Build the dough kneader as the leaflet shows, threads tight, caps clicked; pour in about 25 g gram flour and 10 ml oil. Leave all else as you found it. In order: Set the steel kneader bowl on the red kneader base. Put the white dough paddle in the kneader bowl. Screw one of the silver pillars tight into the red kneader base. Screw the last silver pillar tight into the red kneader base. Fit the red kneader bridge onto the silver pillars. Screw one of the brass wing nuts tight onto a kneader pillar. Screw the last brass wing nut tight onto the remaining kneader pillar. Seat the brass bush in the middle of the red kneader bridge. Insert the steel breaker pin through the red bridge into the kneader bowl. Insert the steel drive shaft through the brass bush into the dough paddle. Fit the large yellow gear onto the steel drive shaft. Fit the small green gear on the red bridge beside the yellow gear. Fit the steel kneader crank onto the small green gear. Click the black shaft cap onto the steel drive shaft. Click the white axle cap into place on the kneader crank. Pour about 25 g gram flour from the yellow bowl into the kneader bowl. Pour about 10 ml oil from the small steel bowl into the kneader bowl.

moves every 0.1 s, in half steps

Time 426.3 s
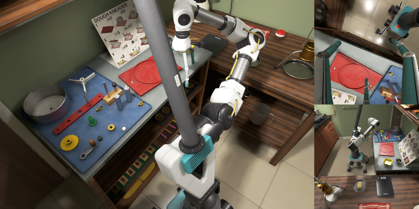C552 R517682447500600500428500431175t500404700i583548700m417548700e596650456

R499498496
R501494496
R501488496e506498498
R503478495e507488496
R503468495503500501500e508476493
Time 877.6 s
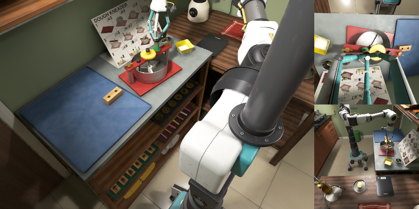C552 R489662490487598488407484468010t500490698i512507699m492506699e573589444

Rt500499500i501500500m499500500
Rt500499500i501501500m499501500
Rt500498500m498501500
Rt500498500i501501500
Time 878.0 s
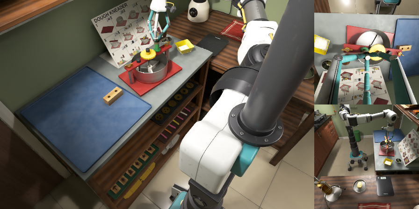C552 R489663490487598487407483468015t500487698i514508700m490507699e573590444

Rt500496500i502502500m497502500
Rt500497500i502501500
Rm496502500
hold
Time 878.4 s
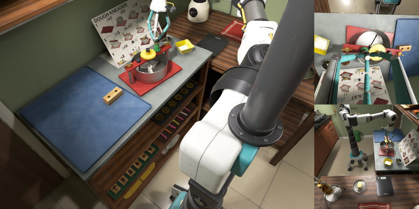C552 R488663490487598487407483468021t500484698i516509700m486509699e573590444

R501490497
R501478497
R498470494503500497500
R497468490511500488500t500498501m499500500
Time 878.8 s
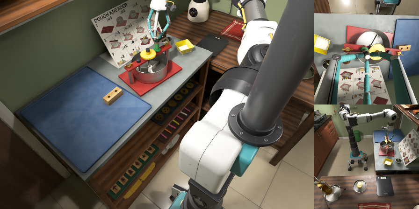C552 R489661490487598488407484468023t500484698i516509700m485510699e573589444

R496474487517500482500
R496480487521500479500t500498501
R496488489518500484500
R498492492512500490500t500499500
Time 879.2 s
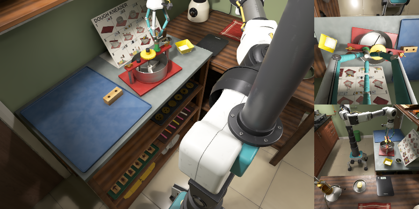C552 R489658489496600496406495467025t500482699i516509700m484510699e570587444

Rt500499500
hold
hold
hold
Rt500504500i495497500m504498500
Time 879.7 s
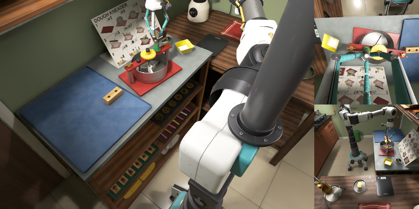C552 R488657489499600500406499467025t500481699i516509700m484510699e570587444

hold
Rt500504500i495497500m504498500
Rt500504500i495497500m503497500
Rt500504500i495497500m503497500
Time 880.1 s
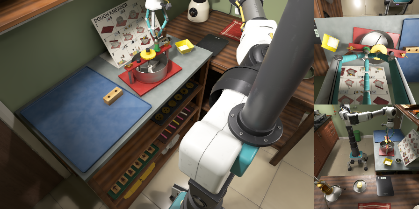C552 R488657489499600500406499467013t500486699i510506700m489507699e570587444

Rt500504500i495497500m504498500
Rt500504500i495497500m504498500
Rt500504500i496498500m504498500
Rt500504500m504498500
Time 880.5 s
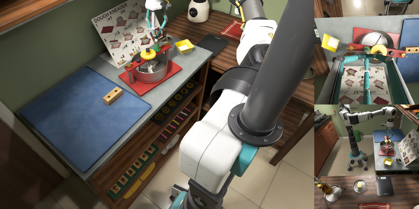C552 R488657489499600500406499467001t500492700i504502700m493504700e570587444

Rt500505500m504498500
R501500496t500505500i498499499m504497500
R501508496t500504499i493496498m505497498
R501514496t500505498i492495497m507496497
R501520497m507496497
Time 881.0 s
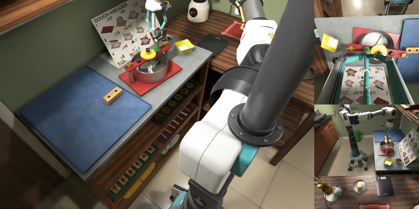C552 R488658489499600500406499467000t500494700i504502700m494503700e570587444

R501524497
R501532497t500512495i484491493m516491493
R501534497t500520492i476486488m525486488
Rt500521491i473484486m527485486
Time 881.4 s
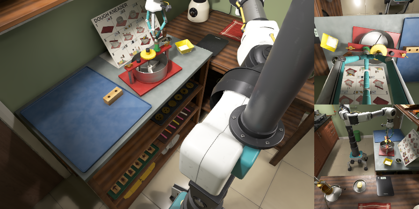C552 R488659489498600501406499467000t500495699i503502699m495502699e570588444

R504532499
hold
hold
hold
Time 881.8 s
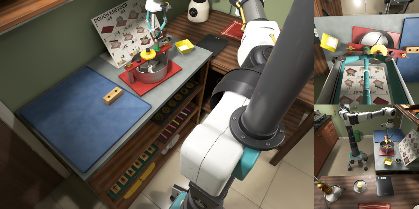C552 R488659489498600501406499467000t500495699i503502699m495502699e570588444

R504528499
R504516499
R504498499e498494501
R504464499e501480497
R503430497
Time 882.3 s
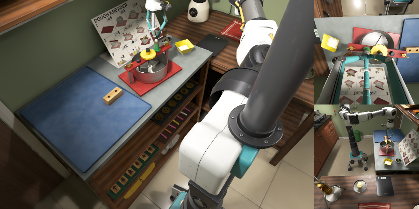C552 R489657490499600500406499467000t500496699i503503699m495502699e570587444

R503414495
R501426491
R502456493
hold
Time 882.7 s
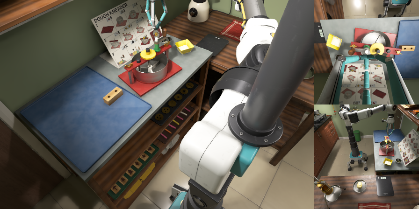C552 R489646489499600500406499467000t500496699i503503699m495502699e569583443

R501490496
hold
Rt500512495i483490492m517490492
Rt500503499i494496498m506496498
Rt500502499i495497498m505497498 B500498500
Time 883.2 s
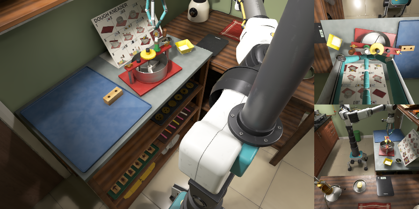C552 R489645489499600500406499467000t500495699i503503700m495502699e569583443

Rm505497498 B500493500
B499484500
B499475500
R508502504 B498467500
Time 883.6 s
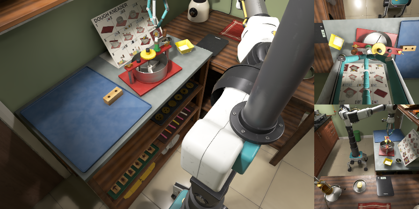C552 R491645492499600500406500467000t500494699i504503700m494502700e573583447

B498459500
B498453500
B498448500
B498443500
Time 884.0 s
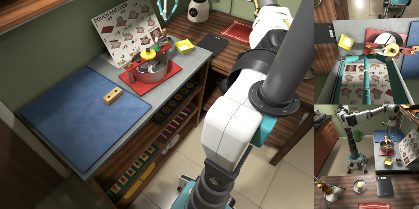C552 R505646507499600500406499467000t500494699i504503700m494502700e586583461

B497439500
B497436500
B497435500
B498434500
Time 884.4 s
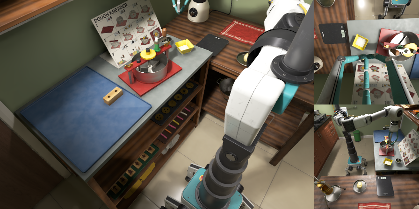C552 R520646524499600500406499467000t500494699i504503700m494502700e603583481

B497434500
B497436500
B497439500
B498443500
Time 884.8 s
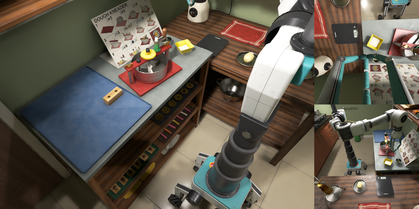C552 R540646547499600500406499467000t500494699i504503700m494502700e620583501

B498448500
B498453500
B498460500
Rm505497498 B499467500
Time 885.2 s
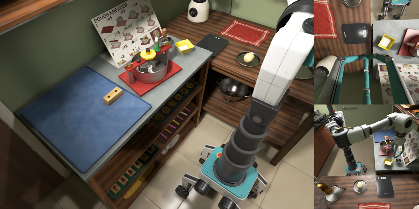C552 R552646562499600500406499467000t500494699i504503700m494502700e633583516

B499476500
B499484500
B500493500
hold
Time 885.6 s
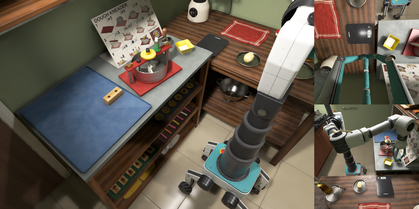C552 R557646567499600500406499467000t500494699i504503700m494502700e637583521

hold
hold
hold
hold
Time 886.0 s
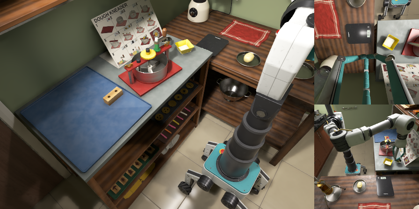C552 R556645566499600500406499467000t500494699i504503700m494502700e637583521

hold
hold
hold
hold
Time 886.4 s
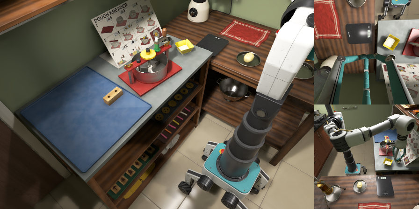C552 R557646567499600500406499467000t500494699i504503700m494502700e637583521

R494504489i495497498
R487516479t500492501i506503500m494503500
R475536462500498500500t500464503i532518503m469518503
R462552445t500443501i552531501m449529501
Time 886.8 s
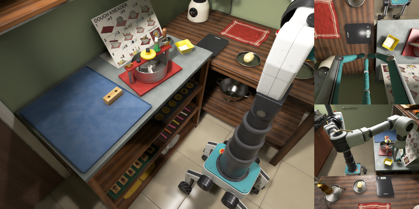C552 R555648565499600500406499467025t500479701i515509701m483508701e637584521

R453568431500496500500t500452498i546527498m455526498
R446576423m476515496
R443580417500496500500m493505498e472520505
R442582416500496500500i502501500
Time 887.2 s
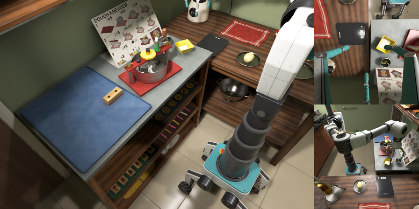C552 R547661553499600500406499465126t500431699i560535699m440534699e634587522

R440582416
R443584417501496502500i499499500
R443582417
R444582421501496502500t500501500m501500500
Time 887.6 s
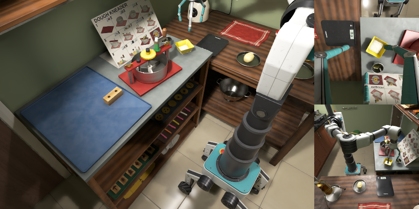C552 R537675540499600500407499463125t500431699i559535700m440534699e627591523

R449580426e452530500
R457578438500496500500e458526499
R472564458
R486550477
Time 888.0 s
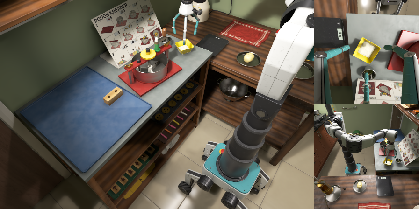C552 R529688530500600500408500461124t500432699i559535700m440534699e619596523

R494528489
R501514496
hold
hold
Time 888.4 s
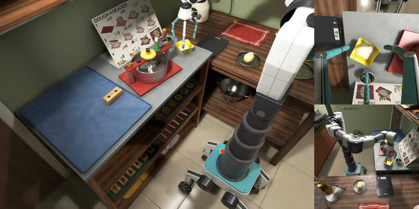C552 R529692529499600500408499461124t500432699i559535700m440534699e618598523

hold
hold
R499498496
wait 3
R504508499
R505522503
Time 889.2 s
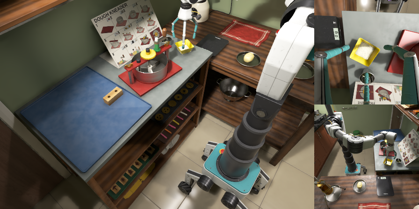C552 R528693529499600500408499461124t500432699i559535700m440534699e618598523

R508544504
R508556506500502500500
R505552503
R503540501
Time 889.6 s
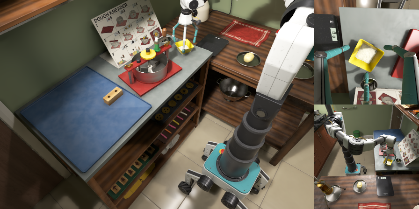C552 R530702530499600500408499462124t500432699i559535700m440534699e618602522

R501520497
hold
hold
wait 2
Rt500507500i496497500m506497500
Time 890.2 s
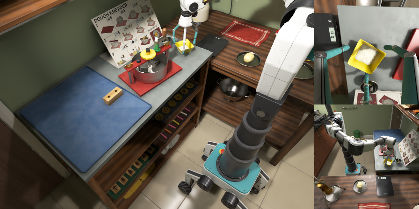C552 R530704530499600500408499462124t500432699i559535700m440534699e618603522

Rt500512500i491494500m511494500
Rt500513500i490494500m511494500
Rt500513500i490494500m511494500
Rt500513500i490494500m511494500
